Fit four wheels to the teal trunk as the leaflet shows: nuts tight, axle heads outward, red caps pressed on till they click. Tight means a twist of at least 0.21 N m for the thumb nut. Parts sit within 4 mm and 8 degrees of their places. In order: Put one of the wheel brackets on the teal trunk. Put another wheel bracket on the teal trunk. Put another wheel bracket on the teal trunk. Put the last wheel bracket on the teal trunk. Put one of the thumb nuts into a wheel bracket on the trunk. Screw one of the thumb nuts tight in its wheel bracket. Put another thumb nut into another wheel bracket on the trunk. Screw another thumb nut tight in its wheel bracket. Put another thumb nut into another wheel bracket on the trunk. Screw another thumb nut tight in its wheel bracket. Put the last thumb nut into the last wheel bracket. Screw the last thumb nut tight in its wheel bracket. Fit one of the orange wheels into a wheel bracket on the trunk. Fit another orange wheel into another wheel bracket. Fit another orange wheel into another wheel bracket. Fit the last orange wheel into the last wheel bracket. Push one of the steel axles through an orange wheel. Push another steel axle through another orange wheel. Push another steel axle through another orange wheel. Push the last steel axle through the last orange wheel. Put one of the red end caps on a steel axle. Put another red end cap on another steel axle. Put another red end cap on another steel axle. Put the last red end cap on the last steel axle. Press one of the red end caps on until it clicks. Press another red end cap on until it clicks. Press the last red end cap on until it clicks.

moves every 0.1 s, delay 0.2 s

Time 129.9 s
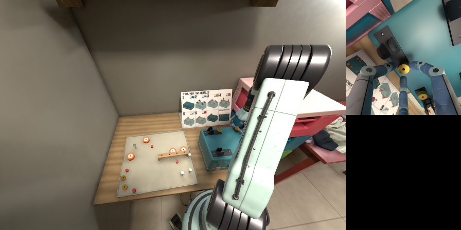C544 R604642367500600500421500439034t500475647i522512647m478512646e563528311

Rt500505500i495497500m504498500
R500502500t500505500i495497500m504498500
R500503500500502500500t500502499i496498498m503498499
R500504500500504500500t500506497i491495495m508495496
R500503500500510500500t500510494i486492491m514492492
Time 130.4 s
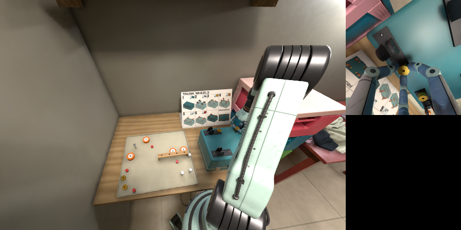C544 R604643367500600500420500439023t500481647i517510648m482510647e563529311

R500502500500518500500t500511495i485492492m515491492
R500502500500532500500i485493492m514491492
R500501500500545500500i485494493
R500501500500552500500
R500501501499553499500
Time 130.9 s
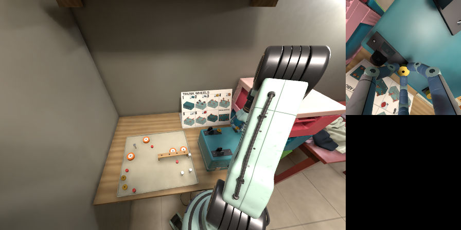C544 R604643367500600500406500466021t500482646i516508646m484510646e563529312

R500501501499553499500
R500501501500552500500
R501501500500552500500
R501501500500552499500i484495492m513490493
R501501501500552499500
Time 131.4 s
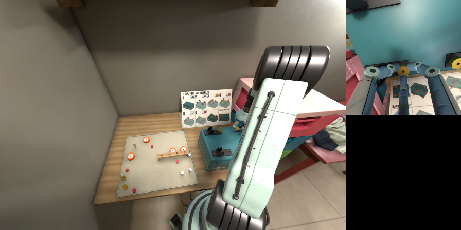C544 R604643367500600500420500560021t500482646i516508646m484510646e563529312

R501501501500552500500
R501501500500553500500
R501501500500553499500
R501501500500552499500
R501501500500552500500i484496493
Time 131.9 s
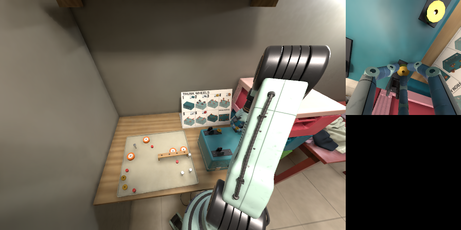C544 R604643367500600500507500600021t500482646i516508646m484510646e563529311

R501501500500552500500
R501501499499552500500
R501501499499553500500
R501501499500552499500
R501501499500553499500
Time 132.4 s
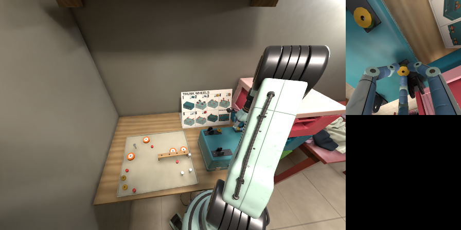C544 R604643367500600500588500548021t500482646i516509646m483510646e563529312

R501501499500553500500
R501501499500553500500
R500501499499552499500
R500501498499552499500
R500501499500553500500
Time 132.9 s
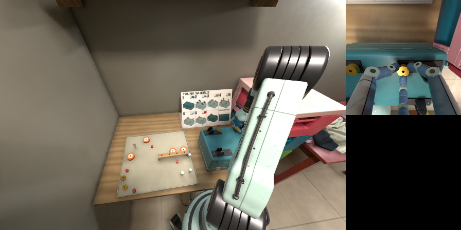C544 R604644367500600500592500461021t500482646i516509646m483509646e563529312

R500500499500552500500
R500500499499552499500
R499501499499551499500
R499501499500548500500
R499500499500531500500
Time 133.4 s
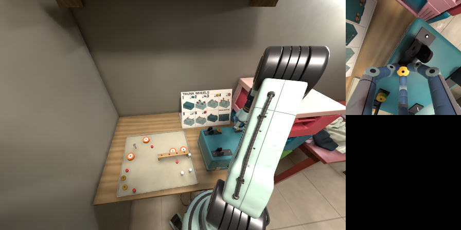C544 R604644367500600499508499400021t500482646i515509646m483509646e563529312

hold
R499501500
hold
Rt500508496i489497495m511493494
R499500500500499500500t500503499i496499499m504498499
R499500500500497500500t500499500i501501500m499500500
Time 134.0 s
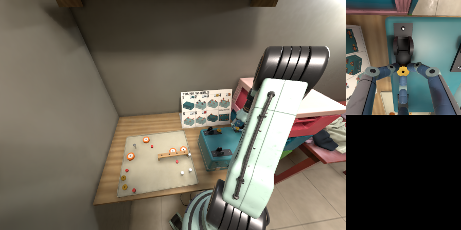C544 R604644367500600499462499408021t500482646i515509646m483509646e563529312

R499499500500493500500t500497500i503502500m497502500
R499498500500487500500t500496500i504502500m496502500
R499496500501470500500
R500495500501452500500t500498500m498501500
R500496500500444500500i502501500
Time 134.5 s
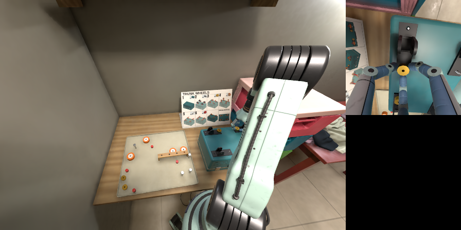C544 R604643367500600499478499402029t500478646i519511646m480511646e563529311

R500498500500444500500t500498500m500501500
R500499500500443501500
R500500500500443501500
R500500500501443501500
R500500500501444500500
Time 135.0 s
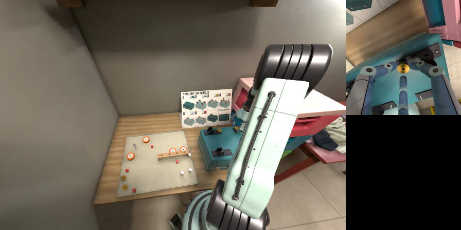C544 R604641367500600500574500433033t500475646i521512646m479512646e562528311

R500500500500443500500
R500500500500444500500
R500500500500443501500
R500500500500443501500i501500500
R501500500500442500500
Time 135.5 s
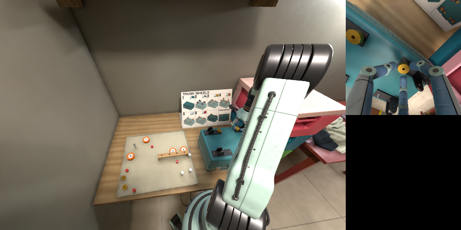C544 R604641367500600500597500523033t500475646i521512646m479512646e562528310

R500500500500443500500
R500500500500443500500
R500500500500444501500
R500500500500443501500
R500500500500443500500
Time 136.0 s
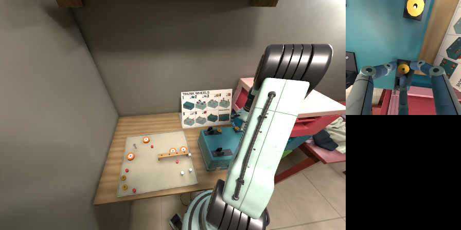C544 R604641367500600500513500599033t500475646i522512646m479512646e562528311

R500500500500443500500
R500500500500444500500
R500500500500444501500
R500500500500443501500
R500500500501444500500
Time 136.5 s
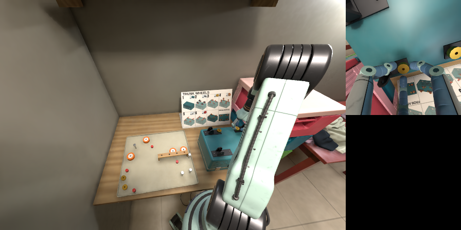C544 R604641367500600500418500557034t500475646i522512646m479512646e562528311

R500500500501443500500
R500501500500443500500
R500502500500447500500
R500502500500467500500
R500501500500489500500
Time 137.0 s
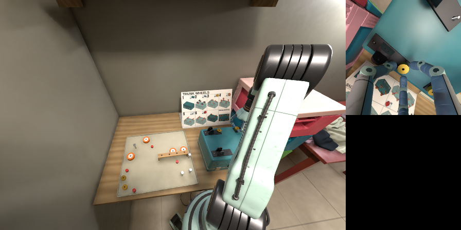C544 R604642367500600500411500455034t500475646i522512646m479512646e563528311

hold
hold
R500502500t500504500i496498500m504498500
R500504500
Rt500504500i496498500m504498500
R500502500t500504500i496498500m504497500
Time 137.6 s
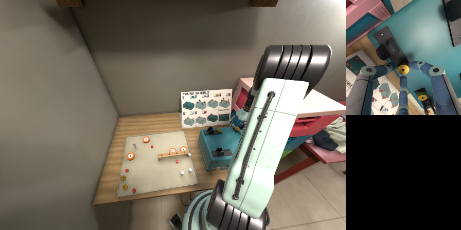C544 R604642367500600500421500439033t500476646i522512646m479512646e563528311

R500503500500502500500t500504500i496498500m500499500
R500503500500504500500t500499500i496498500
R500502500500510500500t500502499i496498498m504498498
R500501500500518500500t500507497i491495495m511495495
R500501500500532500500t500510496i490495494m512494494
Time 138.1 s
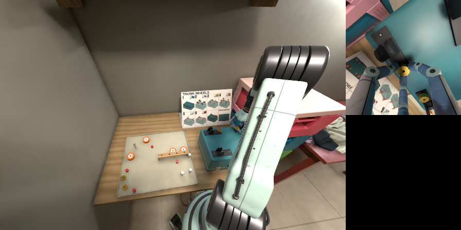C544 R604644367500600500419500441024t500480647i517510647m482510647e563529312

R500500500500545500500m511493495
R500500500500551499500i488496495
R500500500500553499500t500509496i487496494m511491494
R500500500500553500500t500510495i485495493m513490493
R500500500500553500500t500511495
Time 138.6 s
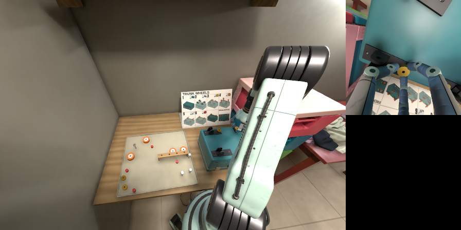C544 R604644367500600500400500504022t500481646i517508646m484510646e563529312

R500499500500551500500i485495493
R500499501500552500500
R500500501499552500500
R500500500499552500500
R500499500500552499500
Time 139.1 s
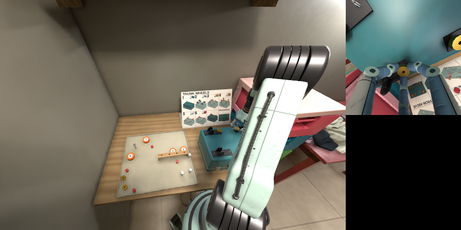C544 R604644367500600500441500581021t500481646i517508646m484510646e563529312

R500499500500552499500
R500500500500552500500
R500500500500552500500
R500499500500553499500i484496493m513489493
R501499500500553499500
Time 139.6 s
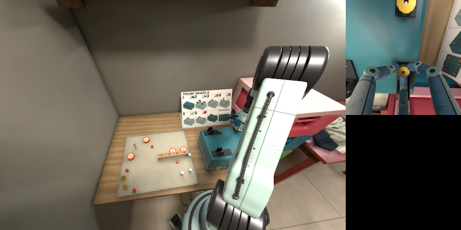C544 R604644367500600500545500589021t500481646i517508646m484510646e563529312

R501499500500552500500
R501499500500552500500
R500500500500552500500
R500500499500552499500
R500499499500553499500
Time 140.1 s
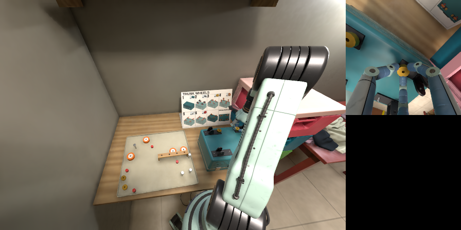C544 R604644367500600500600500510021t500481646i516509646m483509646e563529312

R500499499500551500500
R500499499500552500500
R500500499500552500500
R500500499500552500500
R500499500499552499500
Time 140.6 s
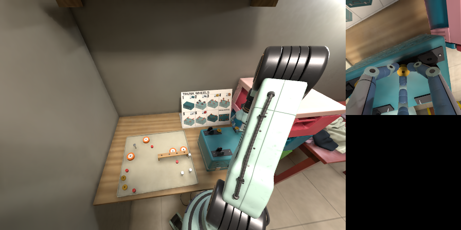C544 R604644367500600500562500422021t500481646i516509646m483509646e563529312

R500499500499553499500
R499499500500548500500i486495493m515491492
R499499500500530500500
R499499500500510500500
Rt500509496i488496494m513492493
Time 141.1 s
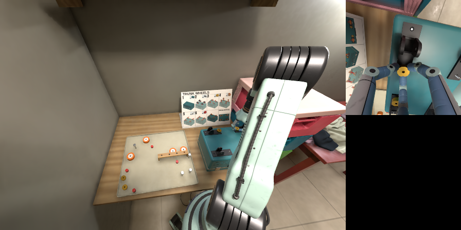C544 R604644367500600500470500405021t500481646i516509646m483509646e563529312

Rt500508496i489497495m511493494
Rt500507497i491497496m509494495
R500499500500499500500t500502499i497499499m503498499
R500499500500497500500t500499500i501500500m499500500
R499498500500494499500t500497500i502501500m497501500
R499496500500488499500t500496500i504502500m496502500
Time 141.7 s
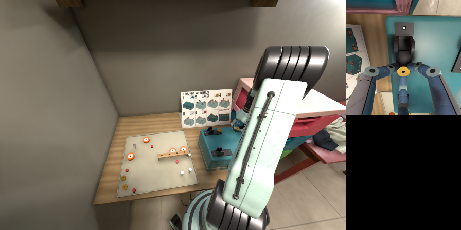C544 R604644367500600500462500407022t500481646i516509646m483509646e563529312

R500495499500470500500
R500494499501452501500
R500496500501445501500t500499500i502501500m498502500
R500498500500443500500t500499500i501501500m499501500
R500499500500443500500i501501500
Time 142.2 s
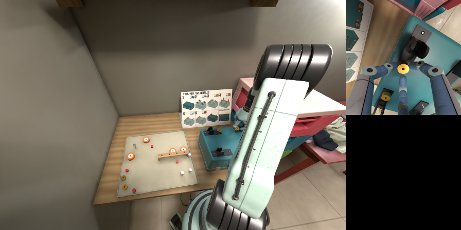C544 R604642367500600500507500400031t500476646i520511646m479511647e562528311

R500499500500444500500
R501500500500443500500t500499500
R500500500500443501500
R500500501500444501500
R500500500501444501500
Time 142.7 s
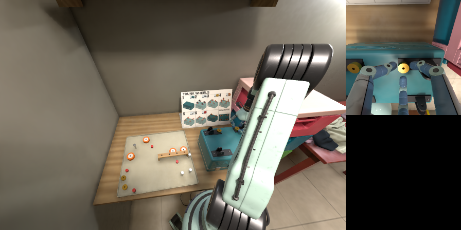C544 R604641367501600500592499460034t500475646i522512646m478512647e562528310

R500500500500443501500
R500500500500443500500
R500501500500444500500
R500500500500443500500
R500500500500442501500
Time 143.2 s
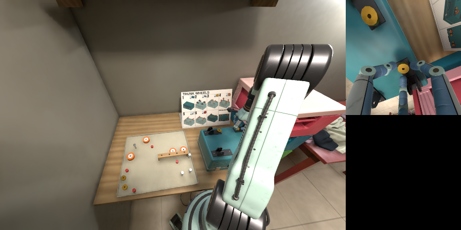C544 R604641367500600500572500570034t500475646i522512646m478512647e562528311

R500500500500443501500
R500500500500443500500m500501500
R500500500500443500500
R500500500500444501500
R500500500500443501500
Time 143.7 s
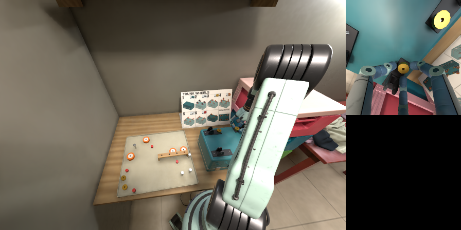C544 R604641367500600500471500596034t500475646i522512646m478512647e562528311

R500500500501444500500
R500500500501443500500
R500500500500442500500
R500500500500443500500
R500501500500443500500
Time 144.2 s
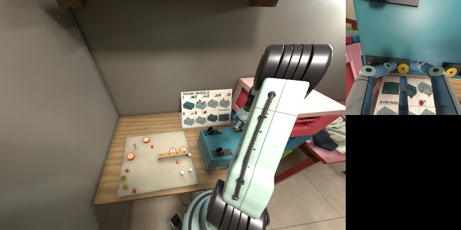C544 R604641367500600500402500518034t500475646i522512646m478513647e563528311

R500502500500447500500
R500502500500468500500
R500501500500489500500
hold
hold
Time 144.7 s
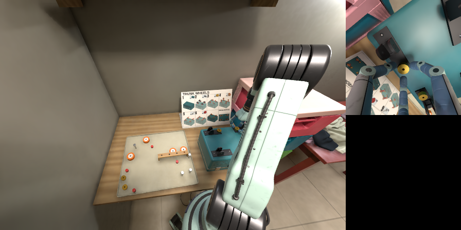C544 R604642367501600500420500439034t500475646i522512646m478513647e562528311

R500502500t500504500i496498500m504497500
R500504500
R500504500t500504500i496498500m504497500
R500503500t500504500i496498500m505497500
R500503500500501500500t500504500i496498500m501500500
R500503500500504500500t500504500i496498500
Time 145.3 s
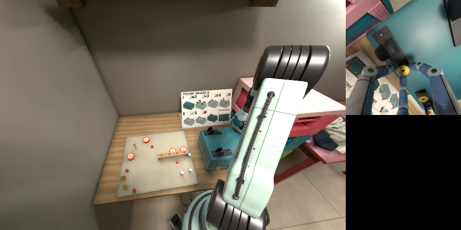C544 R604643367501600500420500440027t500478646i518511647m481511647e563529311

R500502500500510500500t500502499i496498498m505497497
R500501500500518500500t500506497i491495495m512493494
R500501500500532500500t500510495i486492492m516490492
R500500500500545500500t500507497i489495495m512493495
R501500499500551499500t500508497i489495495m511493495
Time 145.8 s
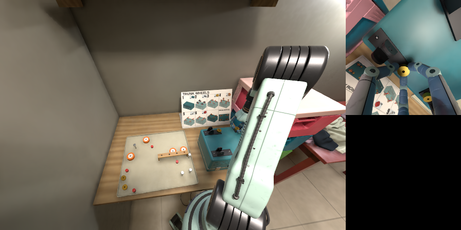C544 R604644367501600500412500453023t500481646i517509647m483510646e563529312

R501500499500552499500t500509496i487494494m512492494
R500500500500552500500t500510495i486493492m514491492
R500500500500552500500i485492492m515491492
R500500499500552499500
R500500500500552499500
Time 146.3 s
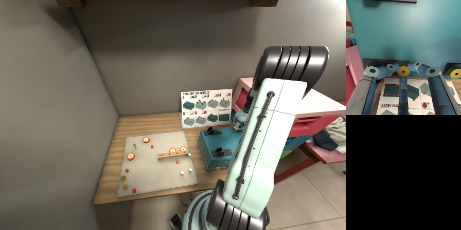C544 R604644367500600500410501543021t500481646i516509646m484509646e563529312

R500499500500552500500
R500499500500551500500
R500500500500552499500
R500500500500552499500
R500499500500552499500
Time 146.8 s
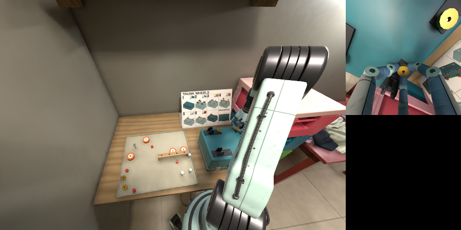C544 R604644367501600500478501597021t500481646i516509646m484509646e563529312

R500500500500552500500t500507497i489496495m510494495
R500500500501552500500t500508497i487495494m511493495
R500499500500553499500t500507497i489496495m509494495
R500499500500552500500t500508496i487495494m511493494
R500500500500551500500t500510496i486494493m513493493
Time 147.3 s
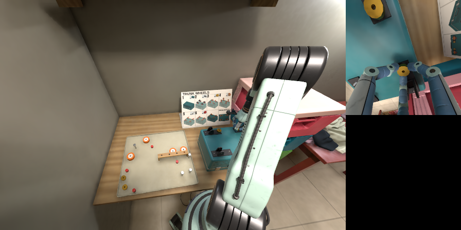C544 R604644367501600499569500572021t500481646i517509646m484509646e563529312

R500500500500552499500t500511495i485493492m515492492
R500499500500553499500
R500499500501552499500
R500499500500552499500
R500499500500552500500
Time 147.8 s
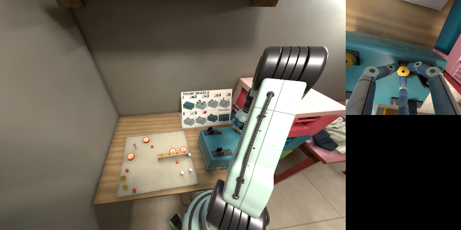C544 R604644367500600499596499471021t500481646i516509646m484509646e563529312

R500499500500553500500
R501499500500552499500
R501499500500552499500
R500499500500552499500
R501499500500549499500
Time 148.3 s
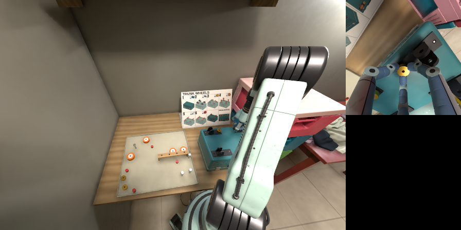C544 R604644367500600499537499407021t500481646i516509646m484509646e563529312

R501499500500530500500
R500499500500510500500
hold
Rt500509496i487494494m512493494
Rt500505498i492497497m508496497
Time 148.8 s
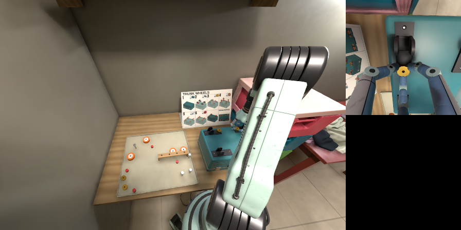C544 R604644367500600500462500407021t500481646i516509646m484509646e563529312

R501499500500499500500t500502499i497499499m503499499
R501499500500497500500t500499500i501500500m499500500
R501498499500494500500t500497500i503501500m498501500
R501496499501488500500t500495500i504502499m497502499
R500495500501471500500
R500494500500454501500t500498500
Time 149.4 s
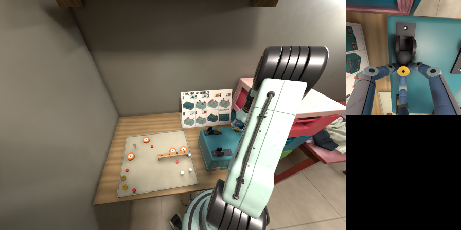C544 R604644367500600499467500406025t500479646i518510647m481510647e563529312

R500496500500447501500i502501500m498501500
R501498500500446500500t500499500m498501500
R501499500500446500500i501501501
R501500500500446501500i504501501
R500501500500446501500i502501501
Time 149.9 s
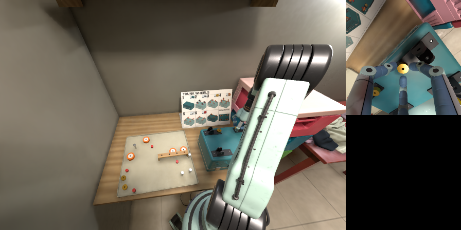C544 R604642367500600500537500407031t500476646i519512645m479512646e563528311

R500500501501445500500
R500500501501445500500
R500500500500446501500
R500500500500447501500
R500500500500446500500
